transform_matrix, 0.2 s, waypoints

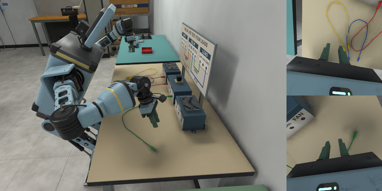R 511 -425 935, 32 -11 -94, -34 -94 -1, 28. L 411 344 1054, 18 0 -98, 0 -100 0, 28. Base. Camera 436 -1037 1467, 3 85 -53, 100 -5 -3
right matrix: 0.885 -0.336 0.321 0.511 -0.318 -0.942 -0.109 -0.425 0.339 -0.006 -0.941 0.935; gripper: 0.028
left matrix: 0.984 0.000 0.181 0.411 0.001 -1.000 -0.005 0.344 0.181 0.005 -0.983 1.054; gripper: 0.028
base: 0.000 0.000 0.000

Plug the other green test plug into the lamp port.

right matrix: 0.868 -0.383 0.316 0.487 -0.361 -0.924 -0.127 -0.499 0.341 -0.004 -0.940 0.915
left matrix: 0.983 0.001 0.183 0.410 0.001 -1.000 -0.001 0.345 0.183 0.001 -0.983 1.053
